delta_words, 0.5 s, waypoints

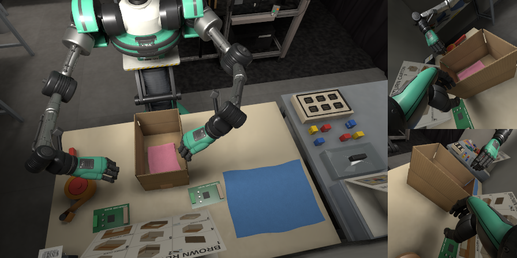R -315 743 261, 0 100 -1, 98 0 18, 38, tips 15 20 124, 21 73 125, 4 74 125, -12 75 122, -27 76 110. L 2 684 329, 0 100 1, 97 -1 23, 28, tips 15 -25 125, 21 -68 125, 4 -69 125, -13 -70 122, -27 -72 110. Base. Camera 1711, 0 86 51, 100 0 0

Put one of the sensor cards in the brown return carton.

R right 1 close 1t500499500i500500500m500500500r500500500l500501500 L right 1 tipaway 0 open 1t500500500i500500500m500500500r500500500l500500500 B541500500
